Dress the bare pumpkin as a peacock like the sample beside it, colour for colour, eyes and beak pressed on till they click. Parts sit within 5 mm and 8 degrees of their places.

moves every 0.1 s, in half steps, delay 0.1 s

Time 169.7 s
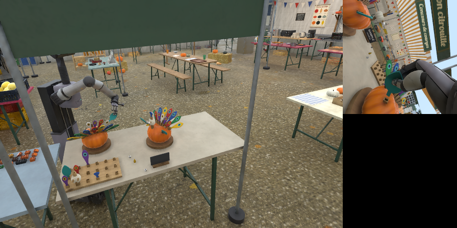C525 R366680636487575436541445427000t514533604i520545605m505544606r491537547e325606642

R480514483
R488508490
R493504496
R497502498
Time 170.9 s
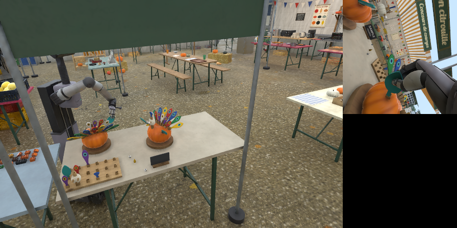C525 R361684632486575435541445428000t514533604i520545605m505544606r491537547e326606641

hold
R497500501499498502500
R494500498498494503500
R490502496497488508500
R489502495496484510500
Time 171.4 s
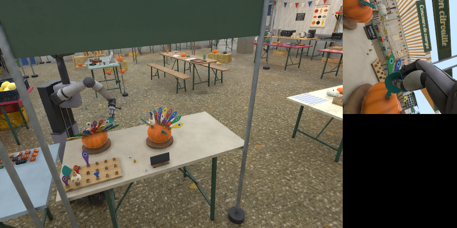C525 R360684632487574434545445430000t514533604i520545605m505544606r491537547e325606641

R488504493496484510500
R488504493497488505500
R489504491
R491506492
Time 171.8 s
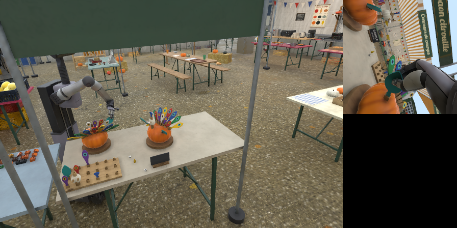C525 R359685630489572432552446434000t514533604i520545605m505544606r491537547e325604640

R492506490
R492506490
R492506490
R491504492
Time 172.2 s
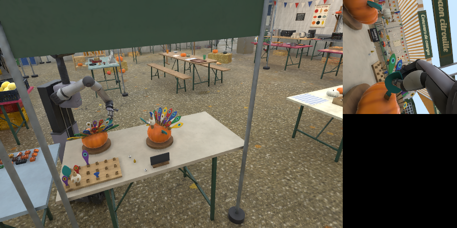C525 R357686628489572432552446435000t514533604i520545605m505544606r491537547e325605640

R491506492
R491506492
R492506490
R492504490
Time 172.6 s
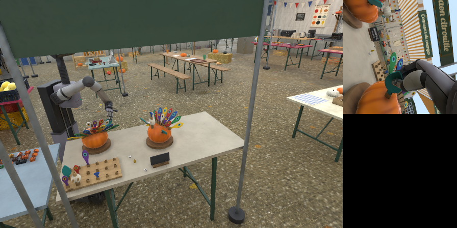C525 R356687627489572432552446435000t514533604i520545605m505544606r491537547e325605639

Re502502489
Rt503532482i496483491m498483490
hold
hold
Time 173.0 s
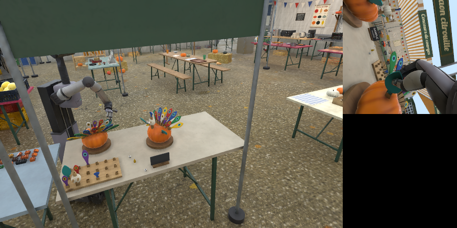C525 R356688626489572432552446434000t514533604i519545605m506544606r491537547e325605638

Rt503530484i497484492m498484490
Rt501516494i499492497m499492496
R497502498t500499500i500501500m501500500
Rt500499500i500502500m500502500
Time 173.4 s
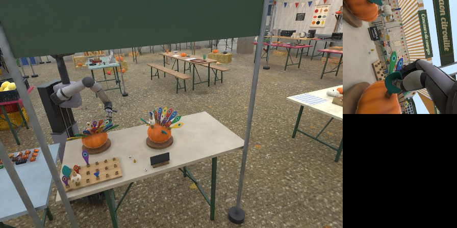C525 R356688626489572432552446434001t514532605i520546605m506544606r491537547e325605638

R498500499t500498500i500503500m500503500
R499498502t500497500i500503500m500503500
R500496504t499492499i499508500m500511499r500499502
R503494507t499485500i500516500m499516499r500498505
